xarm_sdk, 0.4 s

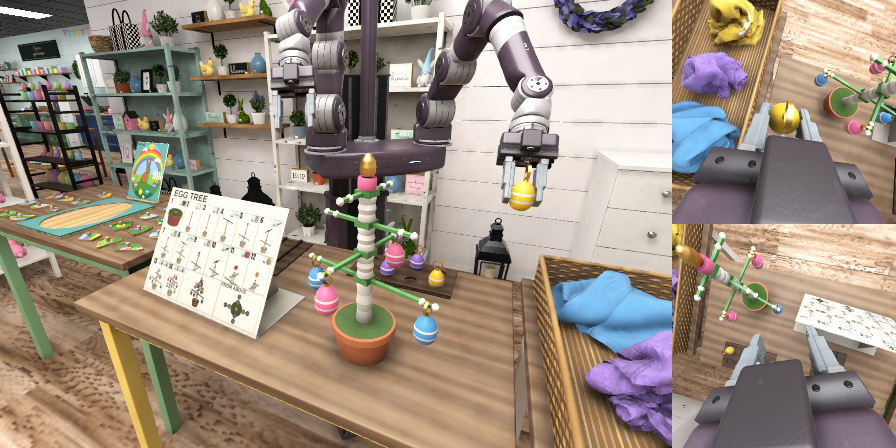R 299 -329 1208, 43 -13 -89, -36 -93 -4, 60. L 595 26 1090, 48 -42 -77, -64 -77 2, 40. Base. Camera 1042 -483 1269, -88 29 -36, 32 95 -1
right.set_servo_cartesian([299.4, -329.3, 1208.4, -177.6, -26.8, -22.3])
right.set_gripper_position(546)
left.set_servo_cartesian([594.9, 26.3, 1089.9, 178.3, -39.4, -38.6])
left.set_gripper_position(358)
base.move(0.0, 0.0, 0.0)

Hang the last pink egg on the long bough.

right.set_servo_cartesian([327.9, -388.4, 1240.2, -177.8, -41.4, -20.0])
left.set_servo_cartesian([632.4, -58.7, 1056.7, 178.7, -39.6, -50.1])
left.set_gripper_position(274)
